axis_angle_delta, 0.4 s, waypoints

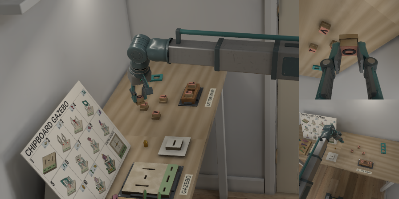R 834 -97 956, 21 -28 -94, 81 59 0, 25. Base. Camera 307 1369 1805, 28 -83 -49, -96 -25 -11

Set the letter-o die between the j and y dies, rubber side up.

position: -6.6 -14.4 0.3; rotation: 0.00 0.02 -1.00 18.1; gripper: 1.6
